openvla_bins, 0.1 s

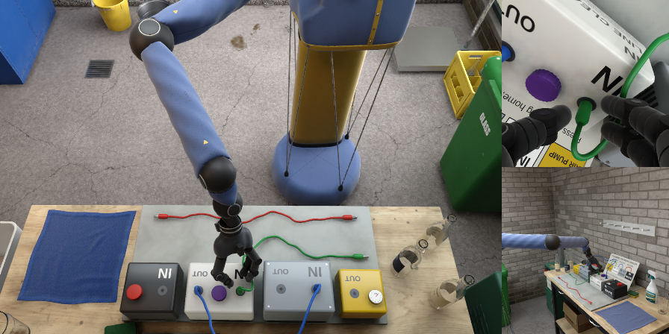R -38 319 1125, 8 86 51, 86 -32 41, 30, tips 0 -26 176, 15 25 178, -15 28 178. Base. Camera 1283, -2 -53 -85

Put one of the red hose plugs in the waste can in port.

125 115 132 128 128 128 48 128 128 128 128 128 128 128 127 128 128 128 128
